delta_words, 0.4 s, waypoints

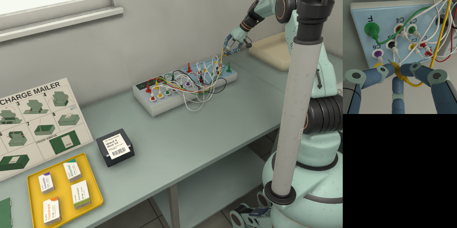R 263 614 1214, -50 86 11, -86 -51 2, 11, tips 0 -18 147, 12 2 145, -11 3 145. Base. Camera 785, -4 65 76, 100 6 0

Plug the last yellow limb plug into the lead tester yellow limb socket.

R left 29 down 20 away 59 cw 2 tipleft 12 close 11t500500500i486499493m514499494 B500500500
